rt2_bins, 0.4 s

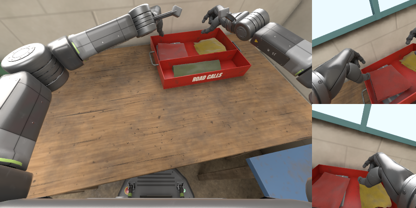R 742 -222 969, 46 43 -77, 87 -8 48, 21, tips 15 22 124, 15 72 125, 7 43 74, -10 40 66, -21 39 60. L 712 -25 974, 44 -31 -84, -90 -9 -43, 21, tips 15 -21 125, 16 -72 125, 6 -43 74, -10 -40 66, -22 -39 60. Base. Head 0 52. Camera 124 -2 1291, 52 0 -85, 0 -100 0

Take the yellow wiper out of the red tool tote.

0 139 114 103 100 157 108 192 128 127 128 128 128 128 128 128 128 128 128 128 128 128 128 128 128 128 128 128 128 199 128 128 128 128 128 128 128 128 128 128 128 128 128 128 128 128 128 128 128 128
